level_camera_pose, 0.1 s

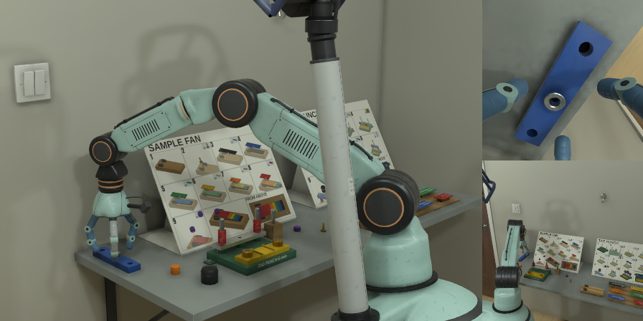R -313 646 1649, -1 100 0, -73 -1 -68, 74, tips 0 -45 147, 39 23 146, -39 23 147. Base. Camera 685, 0 25 97, 100 0 0
R422662662499600500427499432074t500500500i500500500m500500500 B500500500

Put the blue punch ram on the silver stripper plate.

R421667663499600500427499432052t500512500i491494500m509494500
